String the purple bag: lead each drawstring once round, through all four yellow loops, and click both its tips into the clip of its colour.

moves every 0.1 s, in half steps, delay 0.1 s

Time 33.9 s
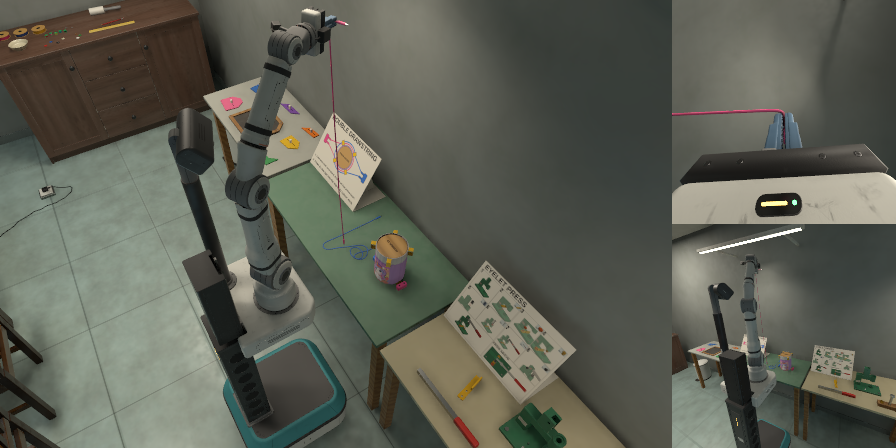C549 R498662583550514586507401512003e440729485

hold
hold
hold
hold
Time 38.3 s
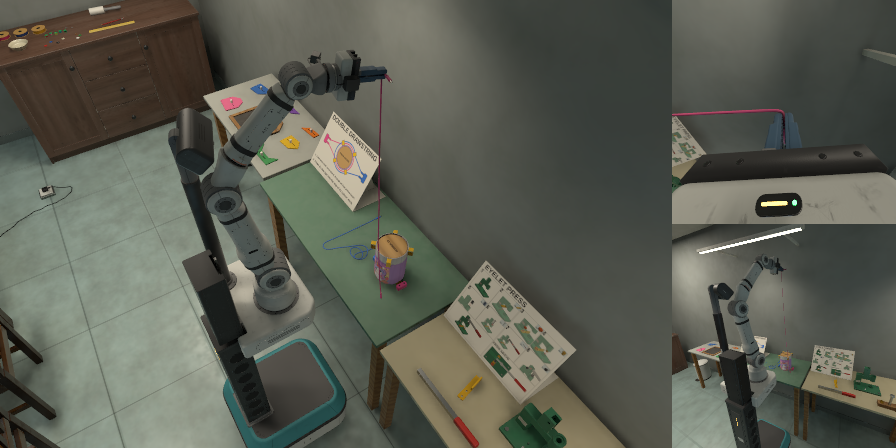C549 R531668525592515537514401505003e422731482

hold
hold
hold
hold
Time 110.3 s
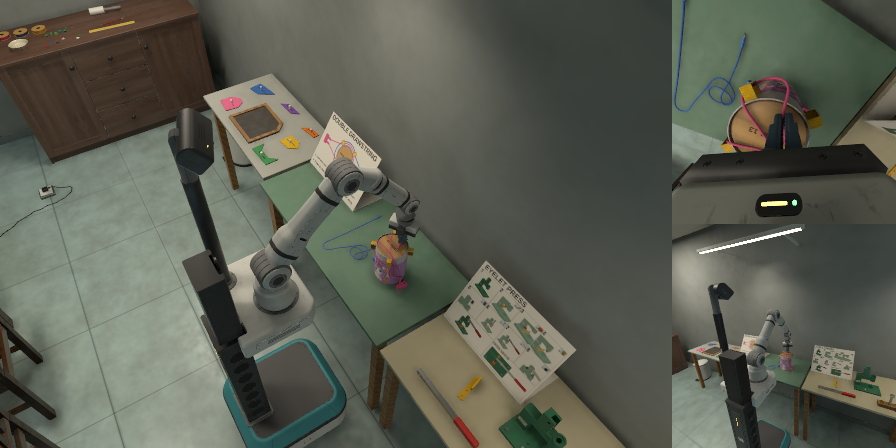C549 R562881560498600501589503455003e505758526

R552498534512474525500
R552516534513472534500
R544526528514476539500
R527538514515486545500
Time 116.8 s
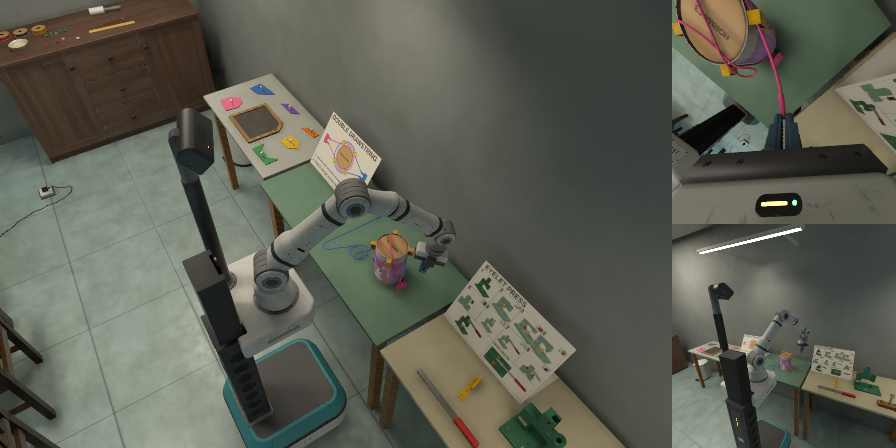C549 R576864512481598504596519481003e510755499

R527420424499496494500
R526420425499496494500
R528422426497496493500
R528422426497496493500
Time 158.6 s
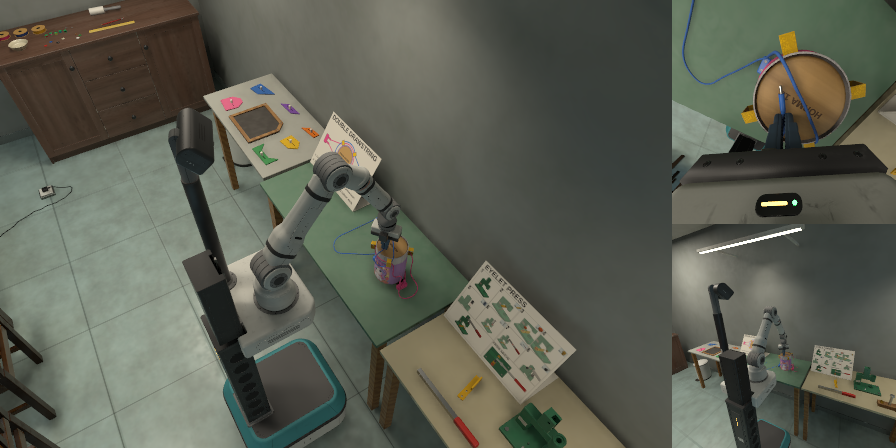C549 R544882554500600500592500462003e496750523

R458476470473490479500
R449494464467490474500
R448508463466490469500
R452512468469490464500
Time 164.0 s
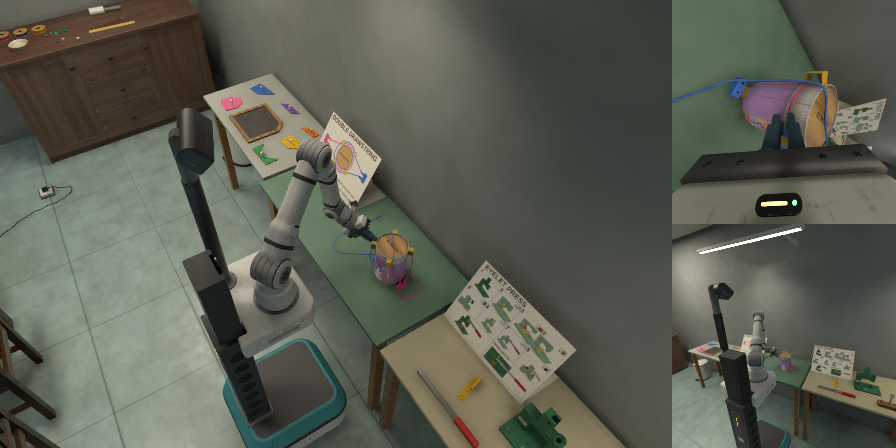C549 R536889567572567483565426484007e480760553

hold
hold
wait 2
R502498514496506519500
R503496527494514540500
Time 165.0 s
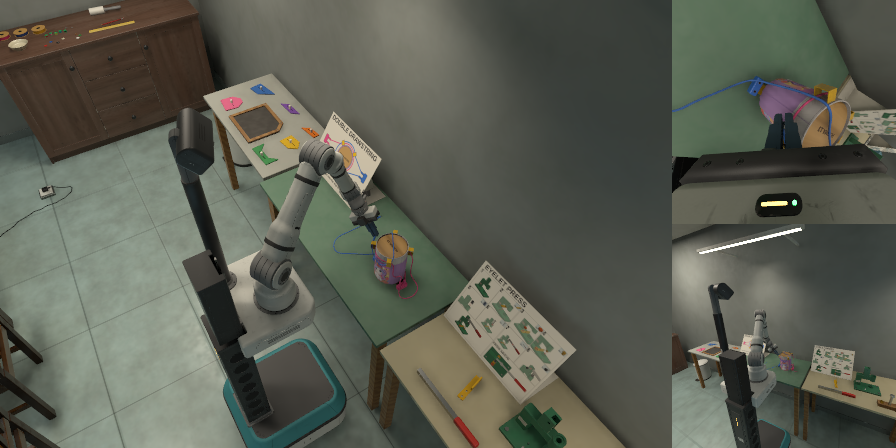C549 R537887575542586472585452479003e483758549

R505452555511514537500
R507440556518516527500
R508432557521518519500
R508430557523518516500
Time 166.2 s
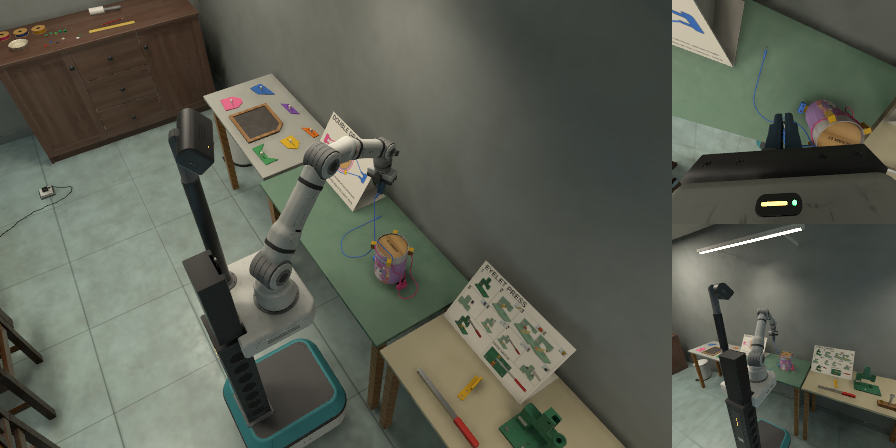C549 R541856604499600500584501445003e487755541

hold
hold
hold
R491516467500504500500
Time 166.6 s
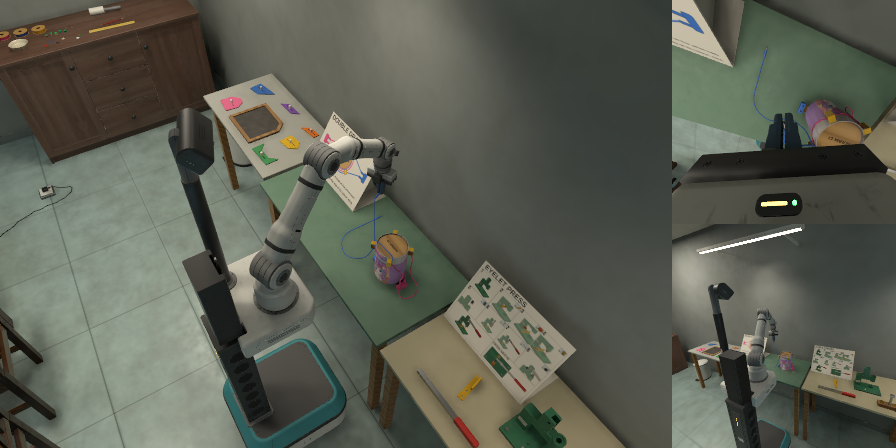C549 R541856604500600500584500445003e487755541

R483532434500508500500
R481540413501510498500
R481538413500510500500
R480540417500510500500
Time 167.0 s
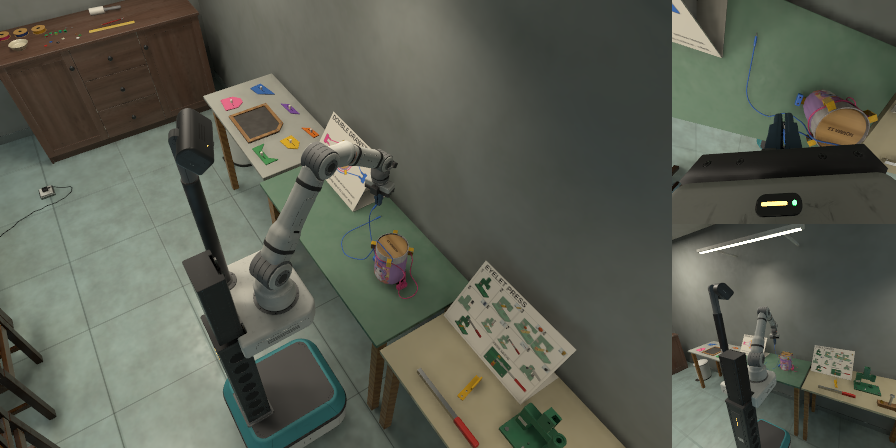C549 R538862591500600501581500441003e486751536

R478540416500508500500
R480540415500508500500
R480538415500510500500
R481540416498510499500
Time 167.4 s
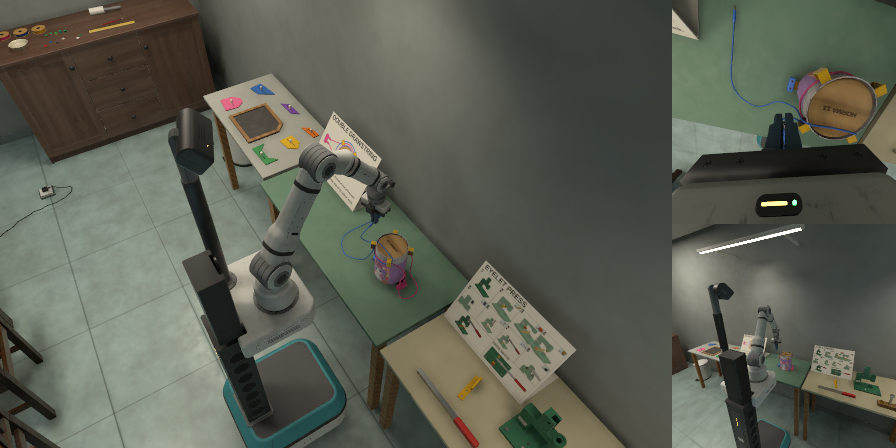C549 R534870574500600501577501436003e485747529

R482540418498508499500
R485540431499506502500
R490538449499508502500
R502532477500512500500
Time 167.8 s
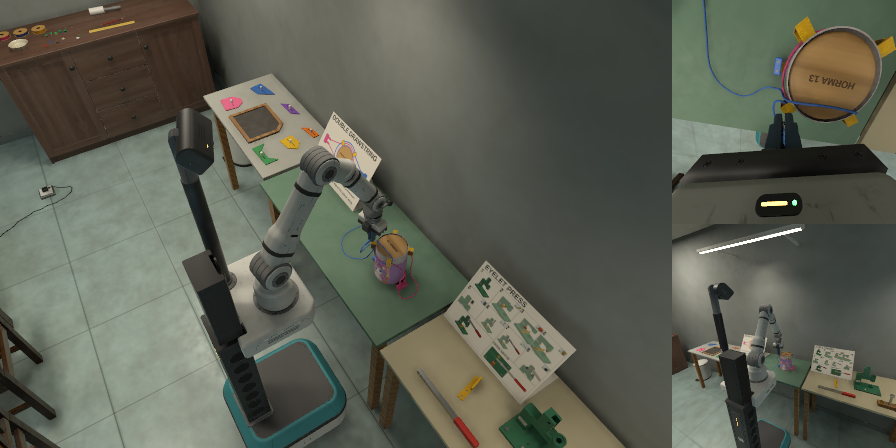C549 R531879559500600501573501432003e486745524

R514522500498518499500
R526510516500524500500
R531504519500528500500
R532500520500530500500
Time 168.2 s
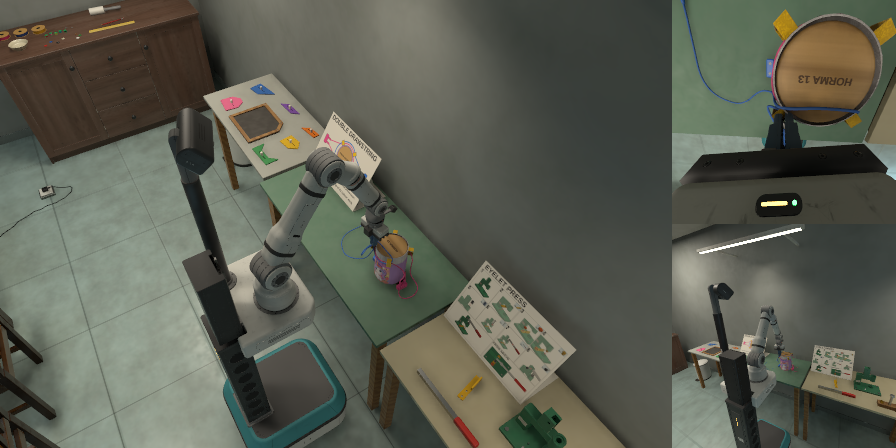C549 R534883559500600500563500422003e490748526

R532500520500530500500
R535500523501532498500
R534500517501536498500
R533500516500538500500
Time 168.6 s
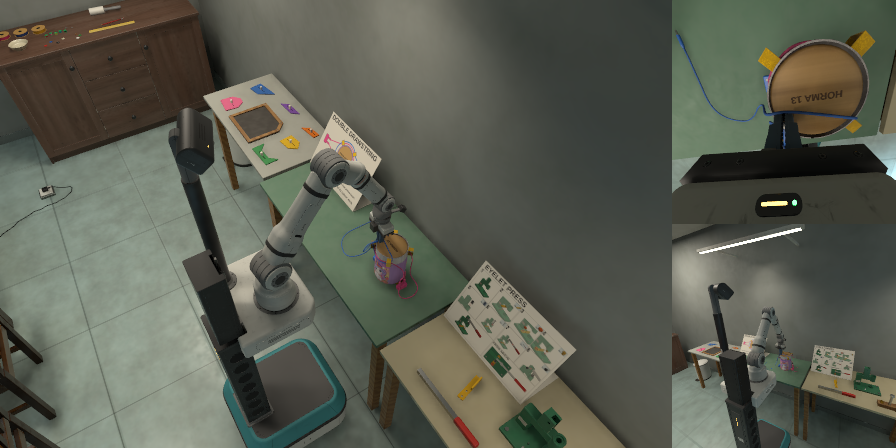C549 R541883563500600500544500410003e494751528

R536498515500540500500
R534496514500544500500
R532492510501548498500
R524484500503552500500
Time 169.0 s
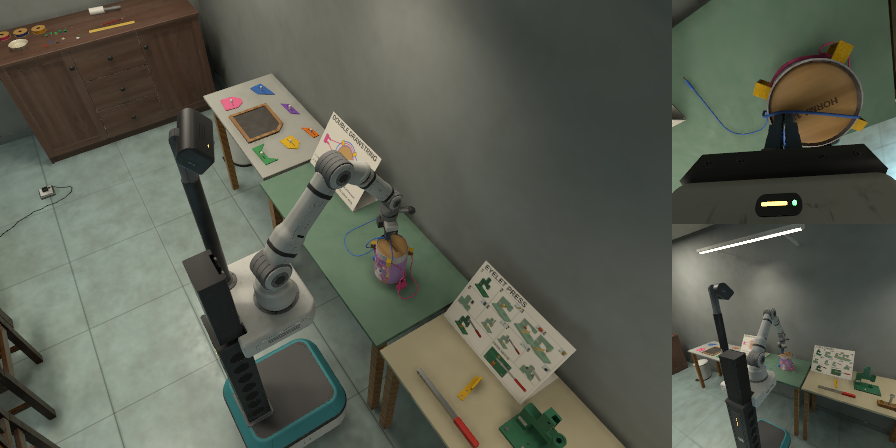C549 R548882566500600500515500401003e497754529

R521478491502556501500
R523482477500558500500
R528490468500558500500
R529496462500560500500
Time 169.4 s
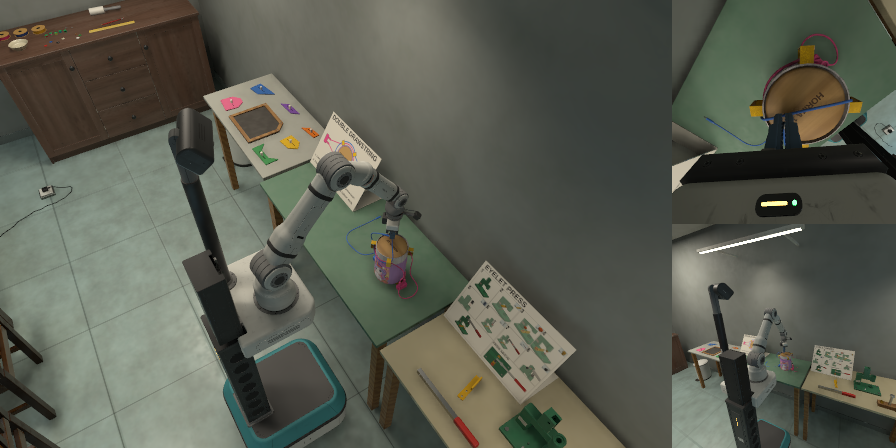C549 R553879563500600500475500403003e498754527

R531498460500560500500
R532500459500558500500
R531504460500556500500
R526516467500548500500
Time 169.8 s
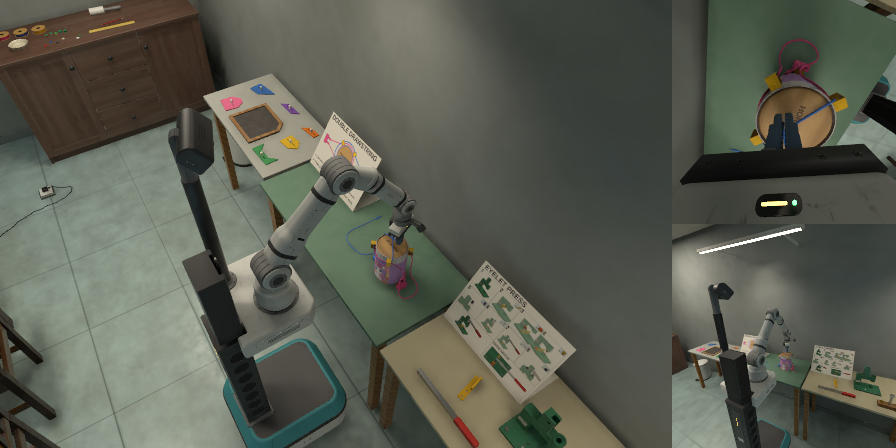C549 R559879555500600500438501422003e501754523

R519526477500534500515
R510522490500518500511
hold
R498500499
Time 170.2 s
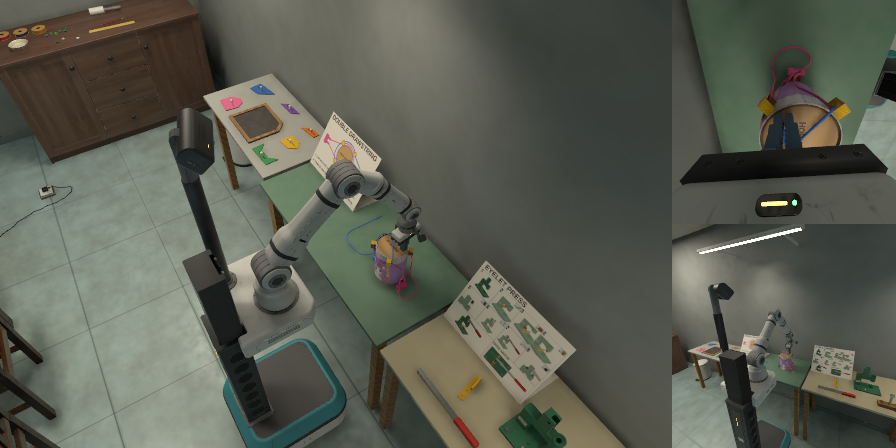C549 R563883552500600500422500437008e505757522

hold
hold
hold
hold
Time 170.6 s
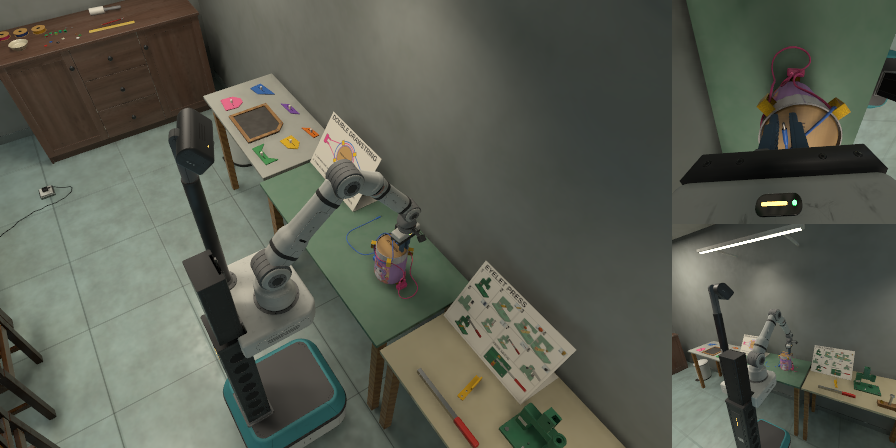C549 R563883551500600500423500437014e505757522

R500486500502488501500
R499474502504474505505
R498478503507448510500
R496490502511424515500
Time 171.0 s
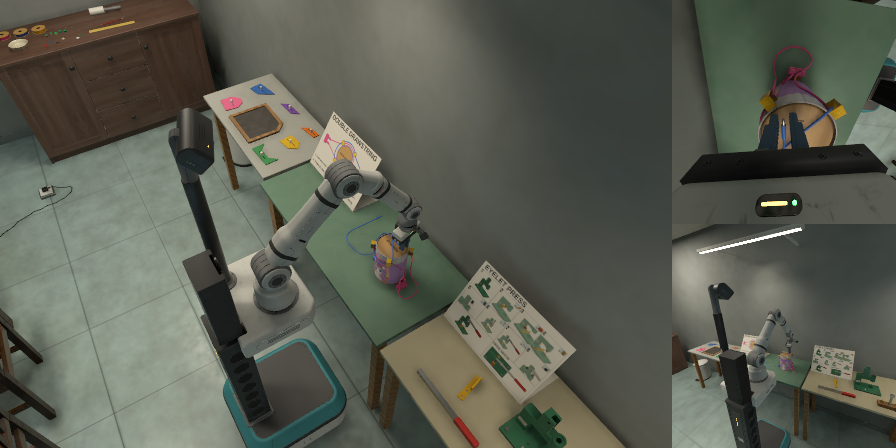C549 R562879552498600502431500428019e504756521

R497498505511410520500
R497498505508406523500
R494498505503404524500
R495498504500404524500
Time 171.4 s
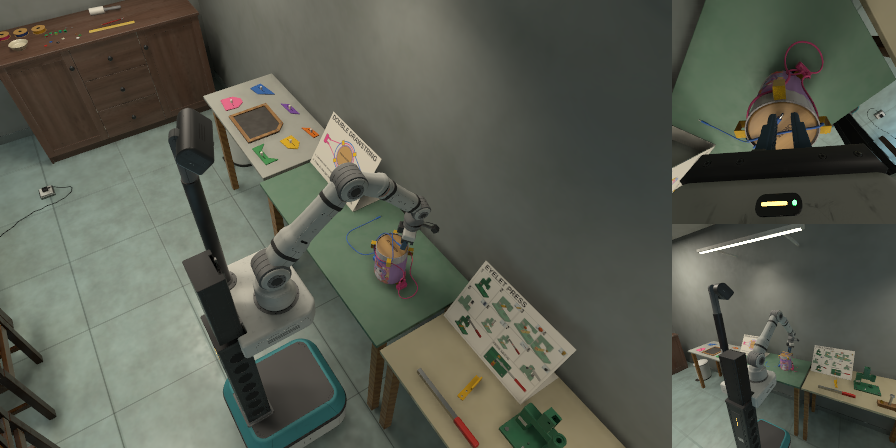C549 R562879552481598502487500401019e508759521

R495500504495404524500
R495500504494404523500
R494498505488406521500
R495498504485406518500
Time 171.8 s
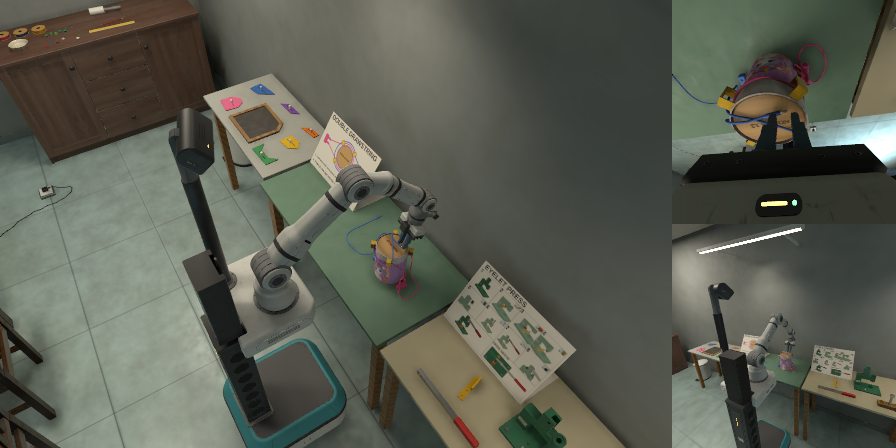C549 R561878553470594482553500415019e512766527

R497498505480404515500
R497498505479404512500
R497496505477404508500
R495498504475406504500
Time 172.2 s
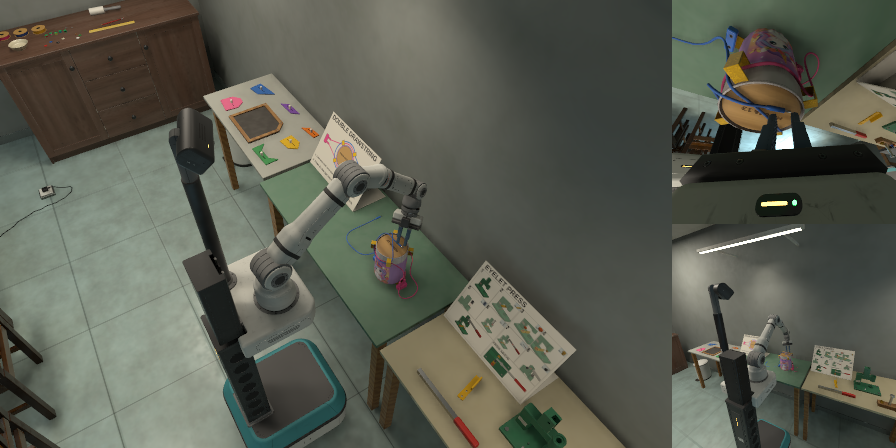C549 R560878554483587453594500467019e510771537

R498498503476406500500
R497496505476406495500
R497496505477404491500
R495496507478410489500
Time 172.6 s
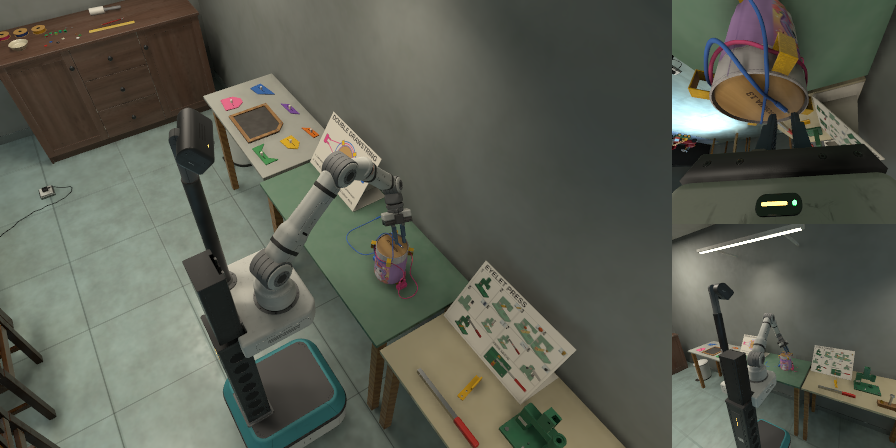C549 R559878555522577440594499533019e501767544

R497498505487442494500
hold
hold
R500500500500500500500
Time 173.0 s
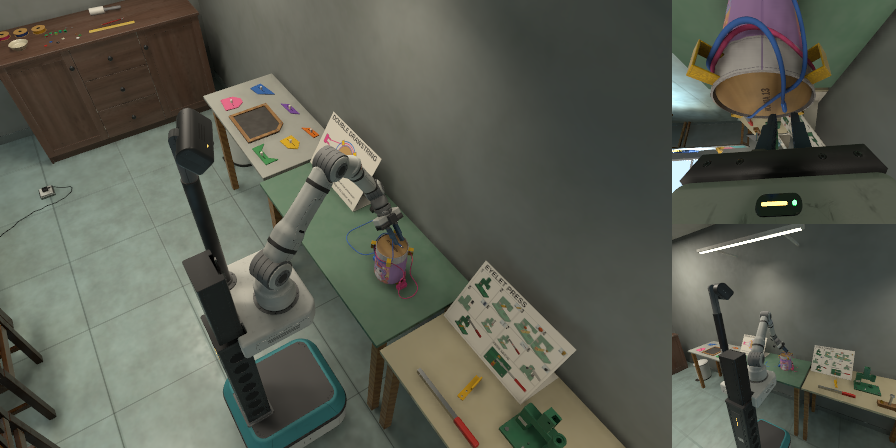C549 R559877556545571446577500563019e494762545

R500500500500500500503
R500506503498498499500
R500514503498496499500
R500516503498498499495
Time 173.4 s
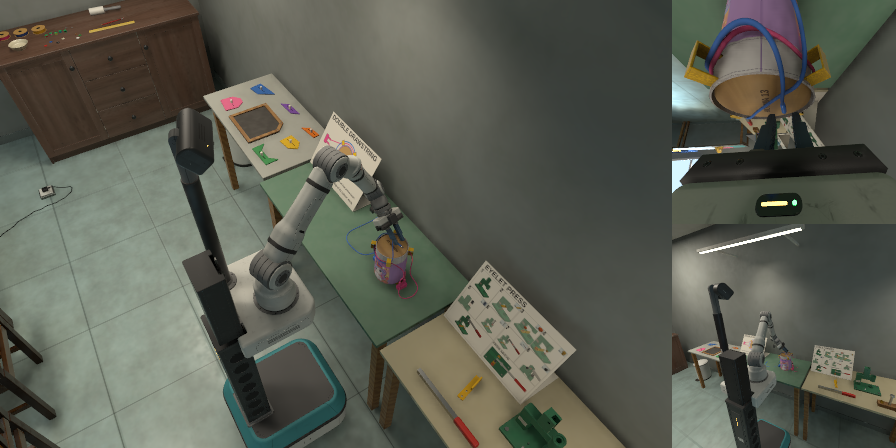C549 R559878556545571446577500564022e494763545

R499514502500500500500
R500510500
R500504500500500500505
R500500500500500500514
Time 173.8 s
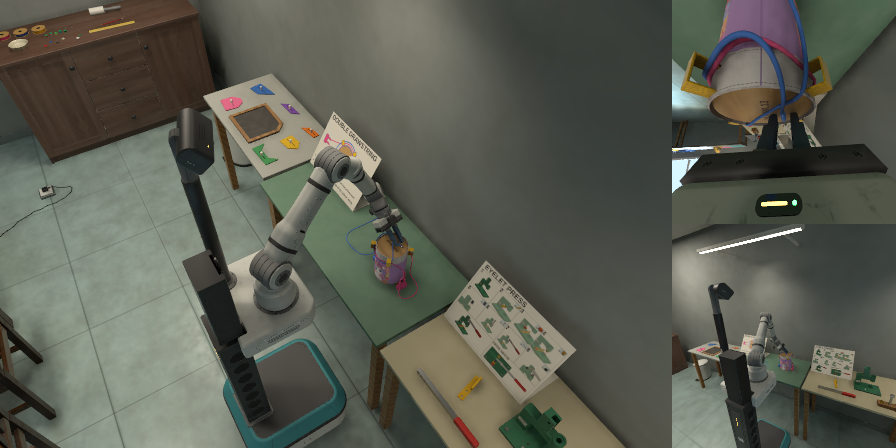C549 R559881556546570446576500565017e495765547

R500500500500500500483
hold
hold
hold
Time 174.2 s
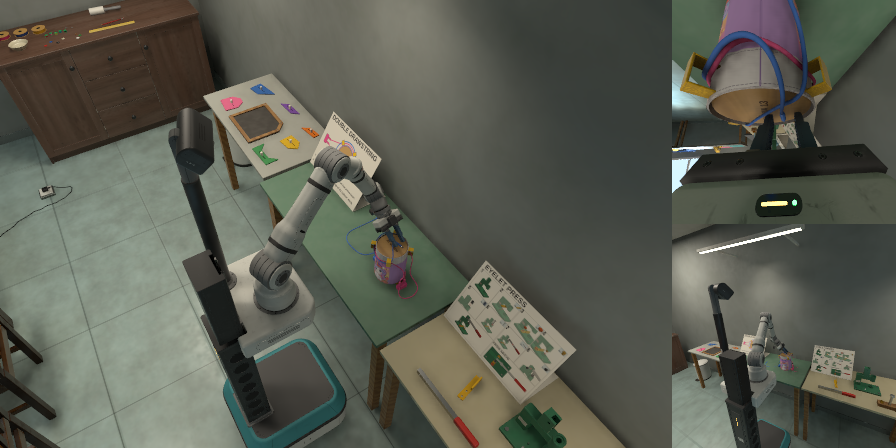C549 R559881556546570445576500564024e495765547

hold
hold
hold
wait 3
R492476504514528508500
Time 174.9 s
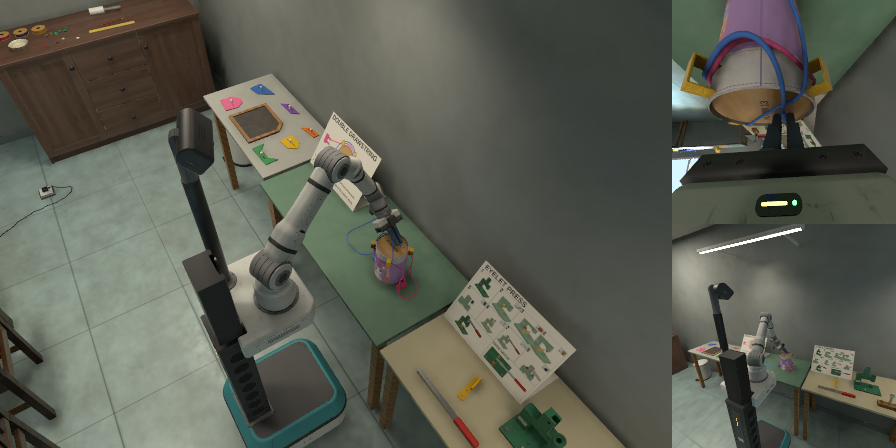C549 R559881556546570446576500564007e495765547

R484454508526558516500
R477450515534574517500
R473466518536576515500
R468480521537576509500
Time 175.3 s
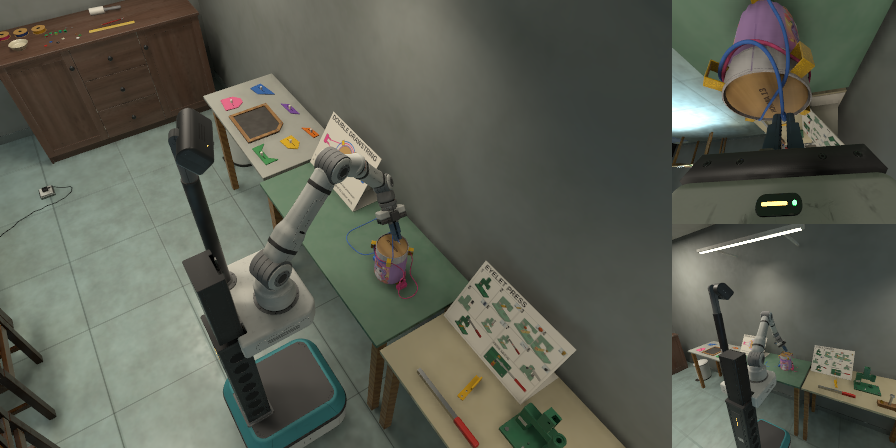C549 R556874558523581446593499537007e496762543

R464488523537578504500
R463494525537578499500
R462498527536576494500
R461502524535576488500
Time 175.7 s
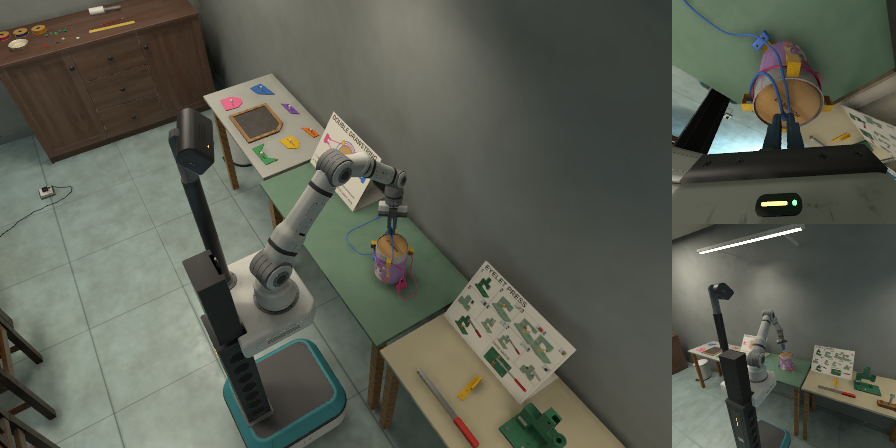C549 R549871563495593464599499484007e497758536

R461500524533578484500
R463500525531576480500
R462500527529576476500
R462500527524576473500
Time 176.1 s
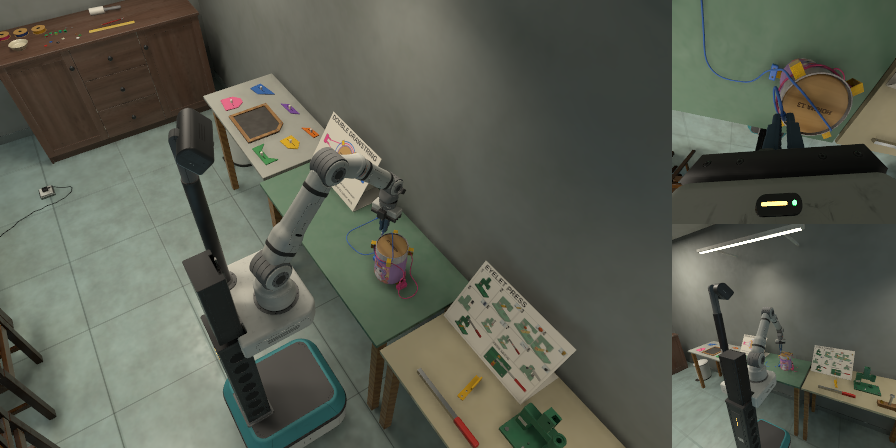C549 R542872568493599491576499435007e492751530

R463500525521574471500
R468502521515566472500
R472504519511558474500
R476506517507554476500
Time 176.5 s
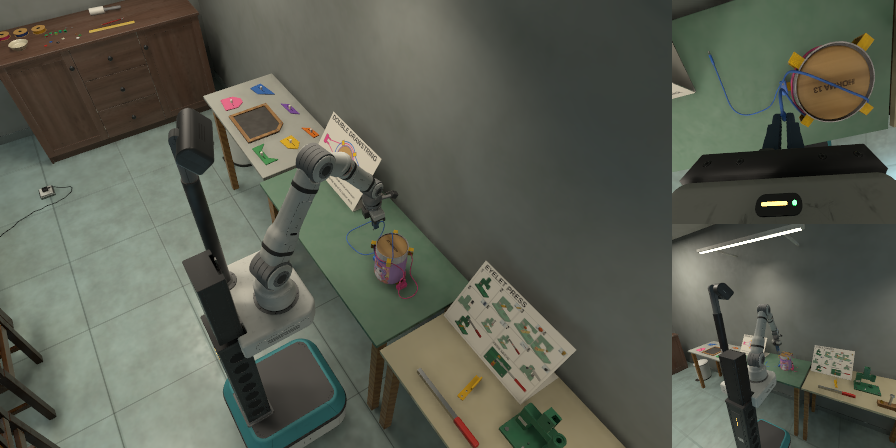C549 R534872573513599504534500406007e482744527

R478510514502552477500
R481514513502550477500
R485522511498550474500
R486530510497554473500
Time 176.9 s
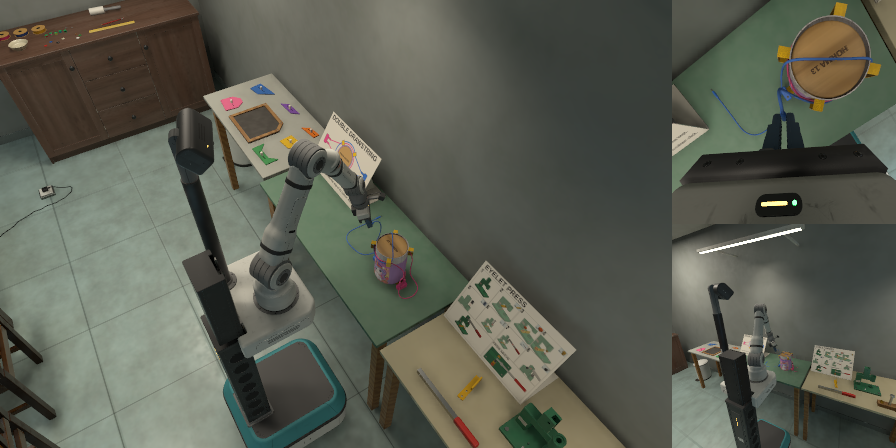C549 R530874576531595499498500400007e477744532

R491546506494556471500
R499574502490560466500
R508598496485562465500
R512606494481560467500
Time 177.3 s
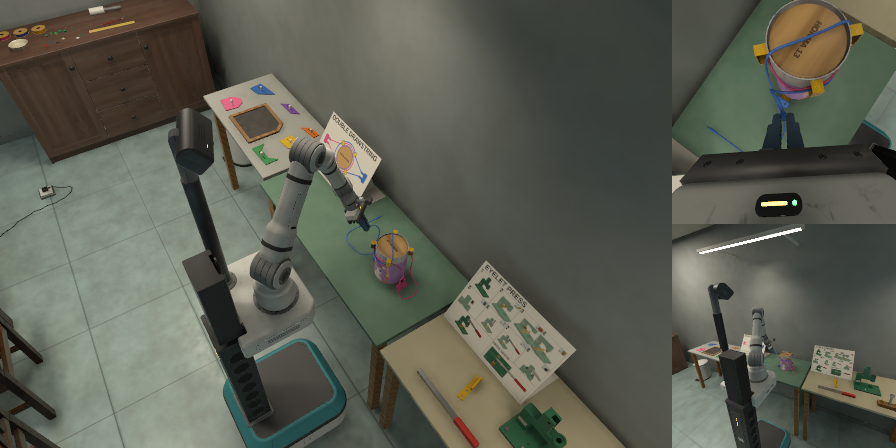C549 R528884577546587480460500408007e477753547

R516600492481550475500
R523588489484536481500
R531578490491524489500
R539566491496512495500
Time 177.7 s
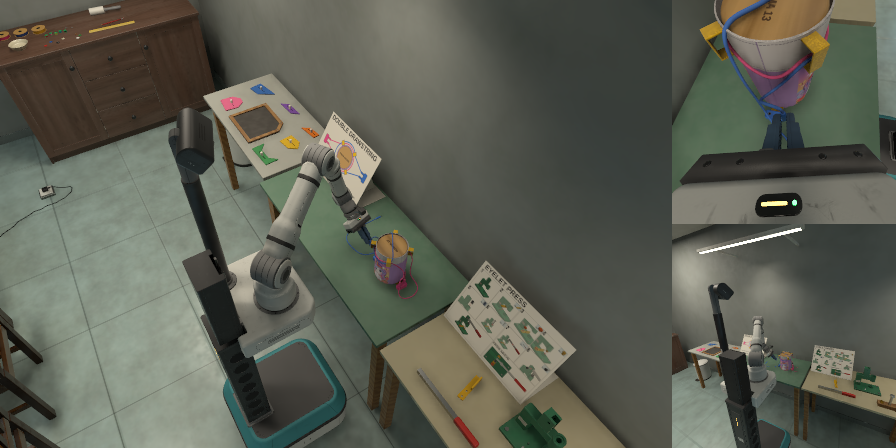C549 R531904575549573452430500428007e483778566

R535548493
R521524495
hold
hold
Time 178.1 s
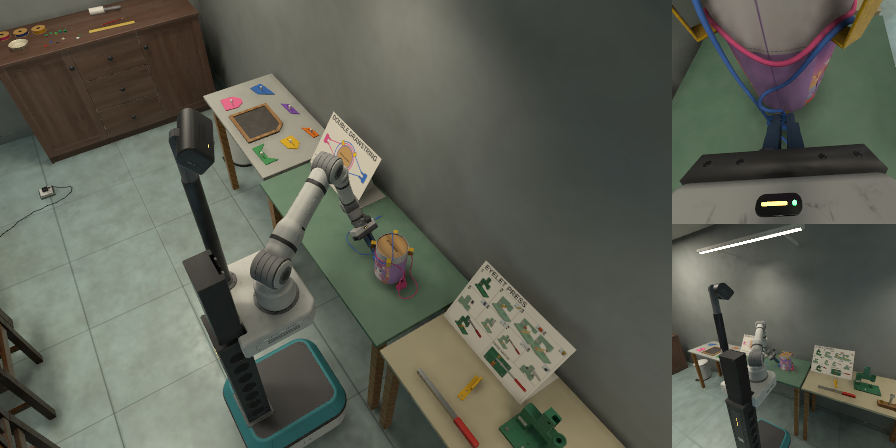C549 R538915574548571448427500432007e490789569

hold
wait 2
R498500499
R498502499
R498506499
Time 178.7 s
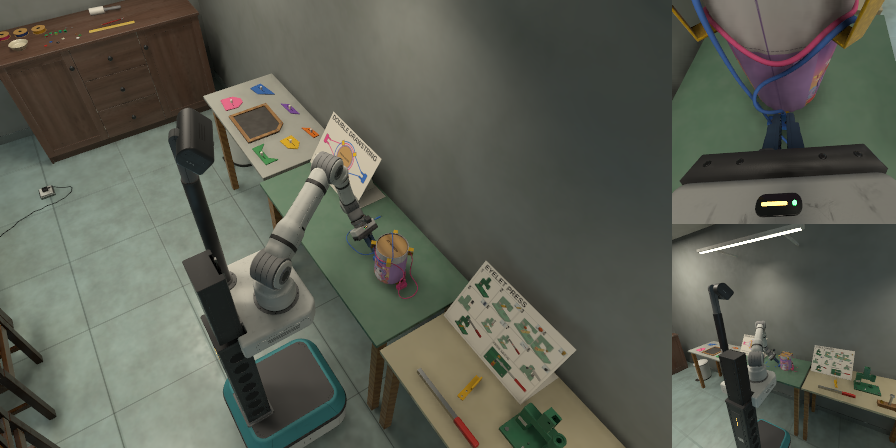C549 R538914574548571448427500432007e490789569

R500508497
R500510497
R500512497
R498512499
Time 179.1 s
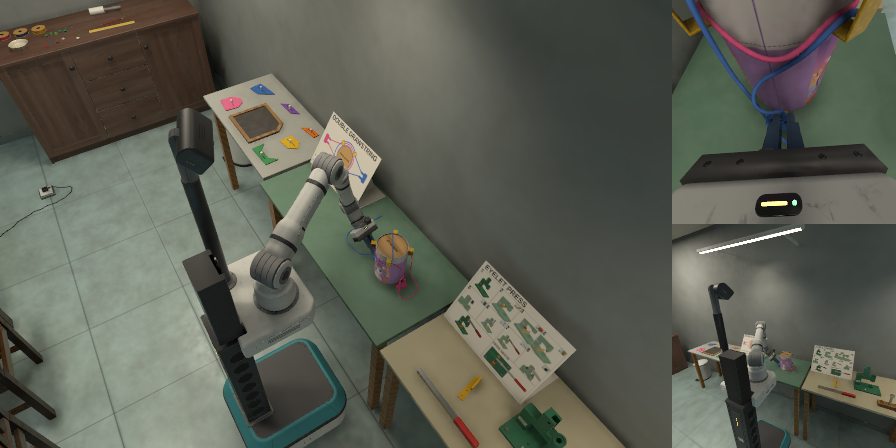C549 R538916574548571448427500432007e490790570

R498512499
R500512500
R500512500
R500512500
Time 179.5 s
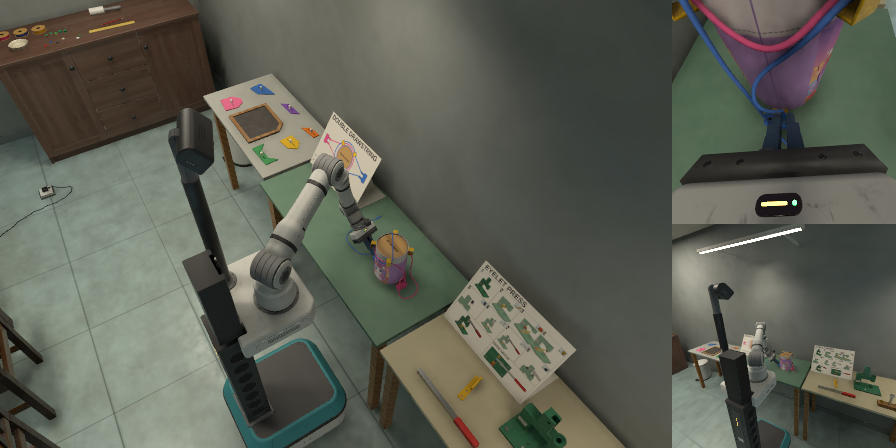C549 R537919573548571448427500432007e490792571

R500514500
R500516500
R500518500
R500514500
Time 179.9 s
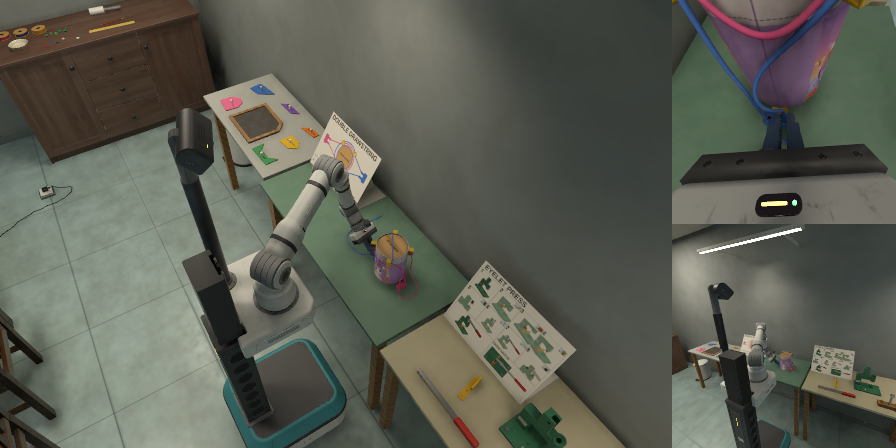C549 R537920573548570448427500432007e490794571

R500500500502500501500
hold
hold
hold
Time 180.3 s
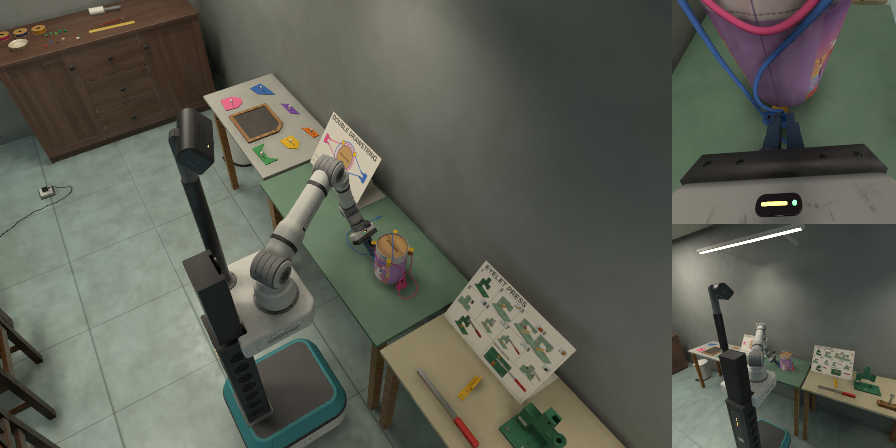C549 R537921573548571448427500432007e490794571

hold
hold
R500498500
hold
hold
R500496500500500500515
R500496500500500500506
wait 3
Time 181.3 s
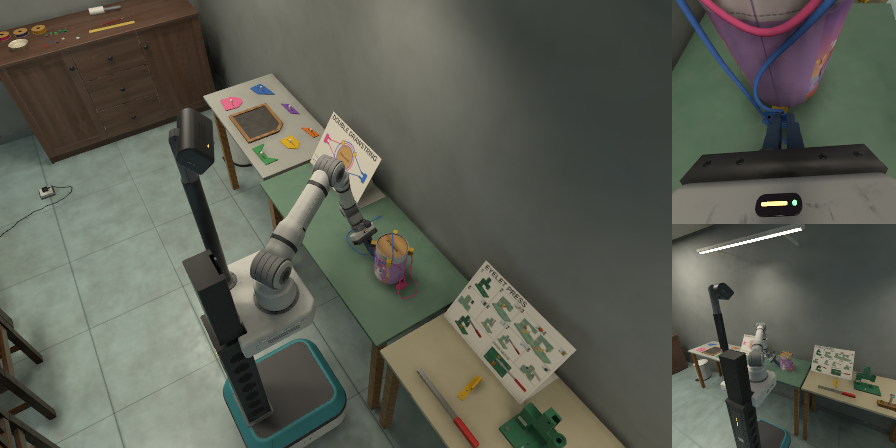C549 R537921573548571448427500432007e491794571

hold
hold
hold
R494494505
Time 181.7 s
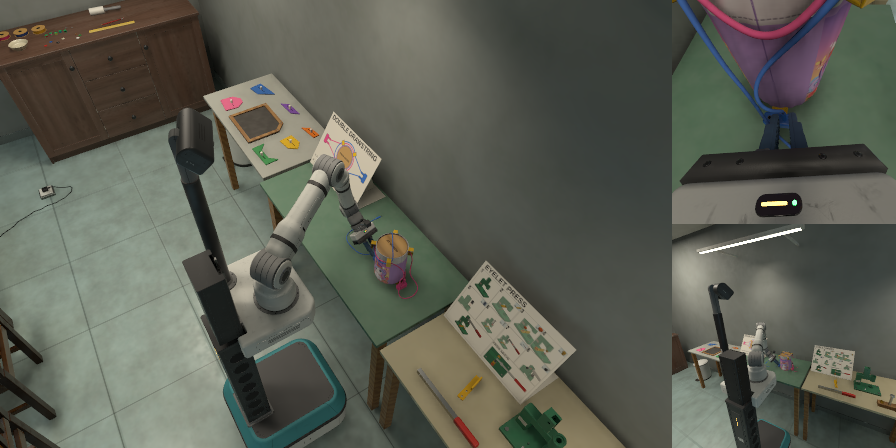C549 R537920574548571448427500432013e491793571

R484478516
R480466532503494502500
R481466551508482506500
R493476566512466514517
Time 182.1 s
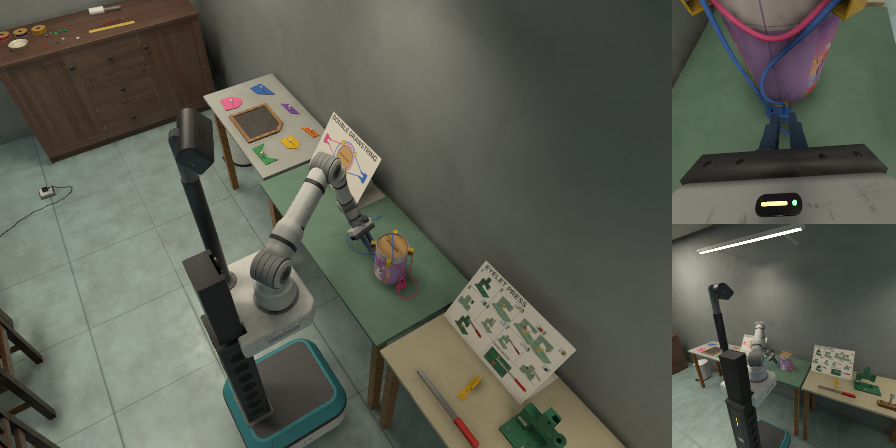C549 R535916578549572451429500430013e488790571

R505490579517450524500
R514502588520438531500
R517504593517432534500
R517504590515434535500
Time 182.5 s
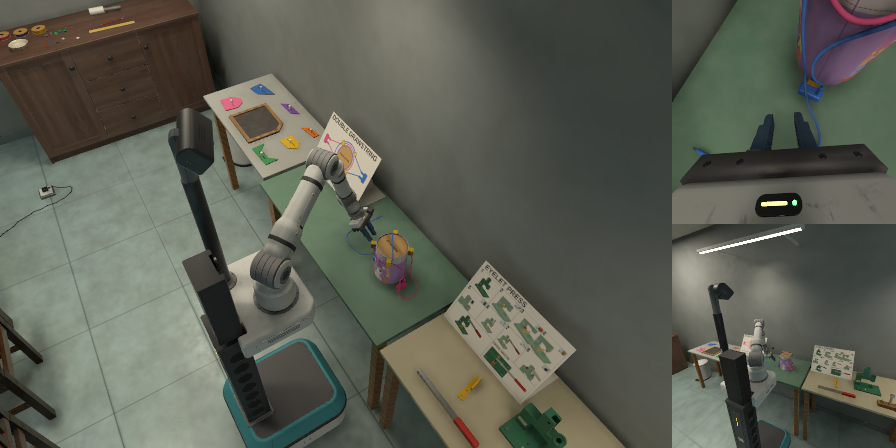C549 R535914594548585478459500409030e486783569

R515502582509442533500
R514504574505446531500
R515504569502450528500
R514504566500452527500
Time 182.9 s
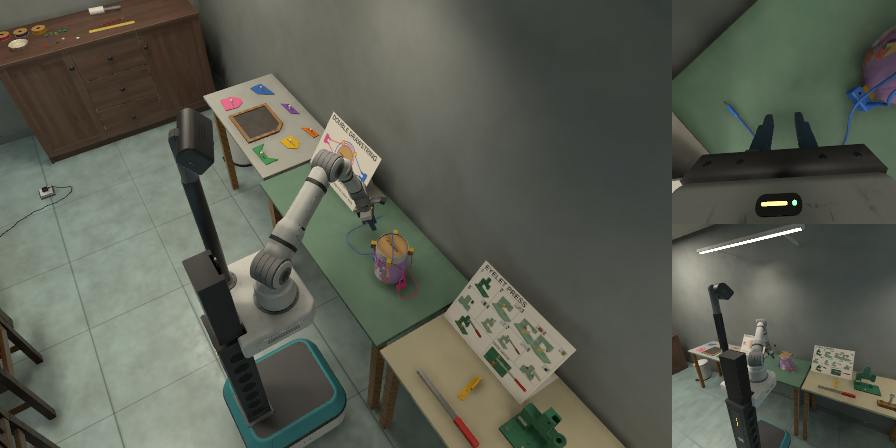C549 R538915611532595499498499400030e490783566

R513502565498452528500
R514506571494446530500
R513510578490442532500
R509530563492452526500
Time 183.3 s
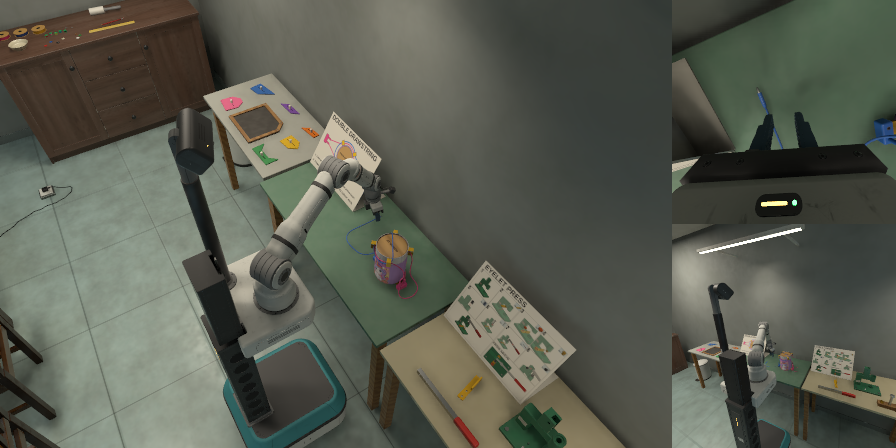C549 R541916625511599503533499406030e496791567

R506548541496470517500
R502540518497486508500
R501516506499494502500
hold
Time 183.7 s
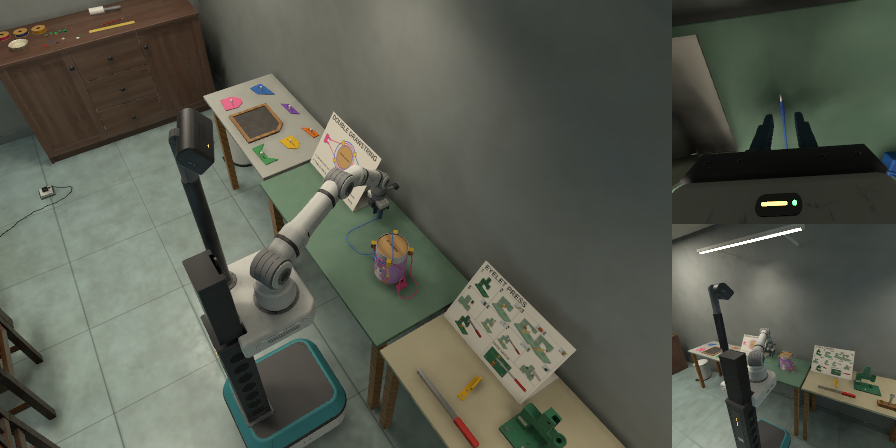C549 R542923633500600500551500414030e499809571

hold
hold
hold
R492508497500500500485
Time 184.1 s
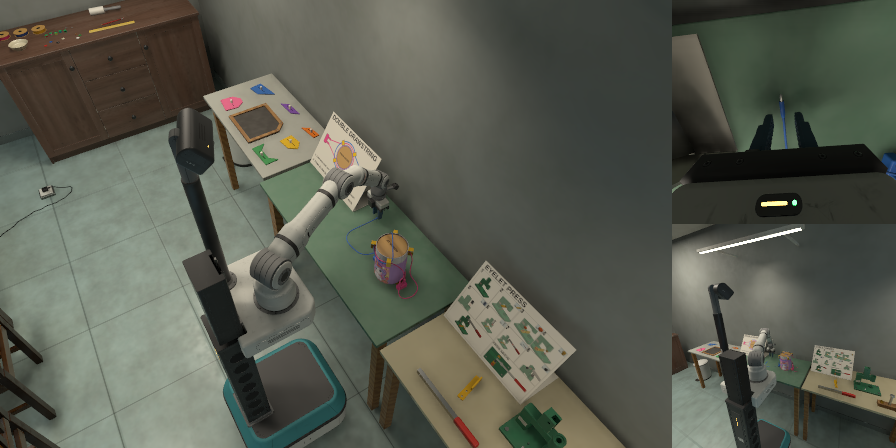C549 R542923633500600500551500414030e499809571

R483518493
R477526491
R480522491
R489514495
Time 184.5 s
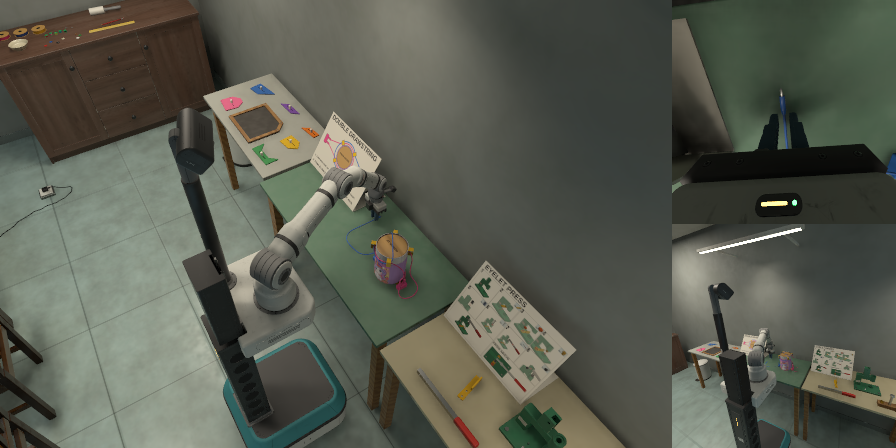C549 R539927632500600500551500414015e499809571

hold
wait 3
R498500499
R498504499
R500506500
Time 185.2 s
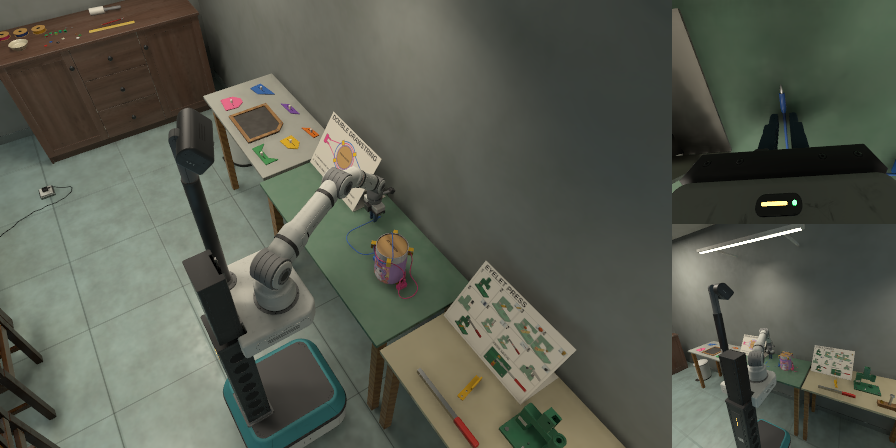C549 R538928631500600500551500414015e498809572

R500506500
R500504500
R500504500
R500506500
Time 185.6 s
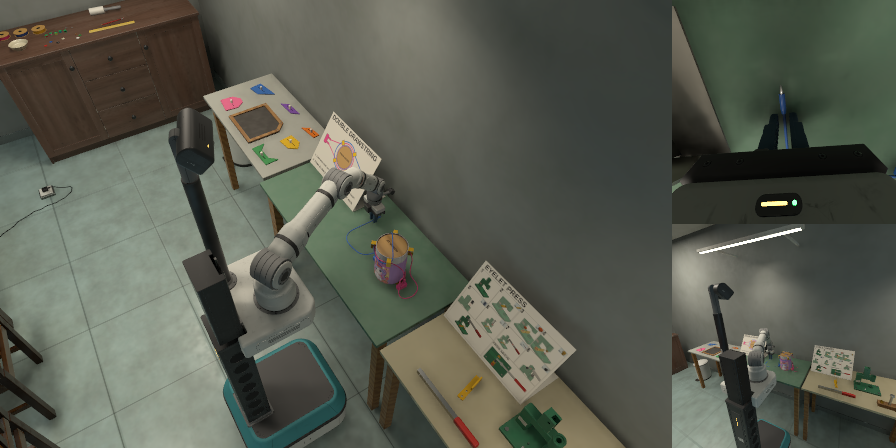C549 R538929631500600500551500414015e498810572

R500500500
hold
hold
hold
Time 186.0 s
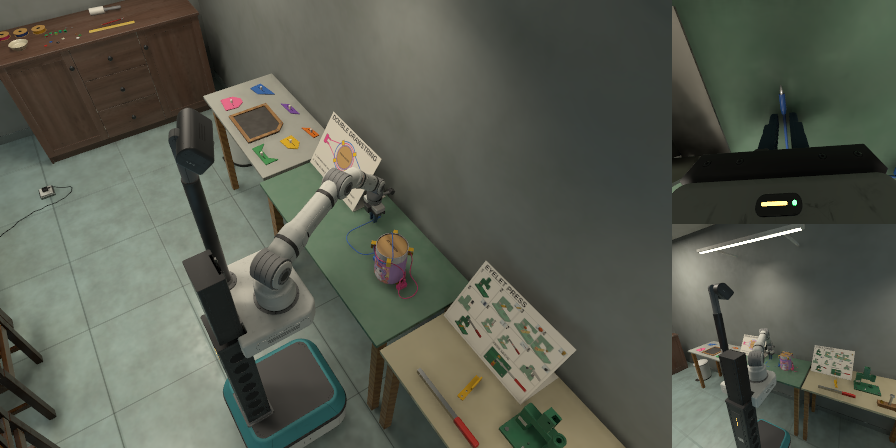C549 R538929631500600500551500414015e498810572

hold
hold
hold
R500500497499498502485
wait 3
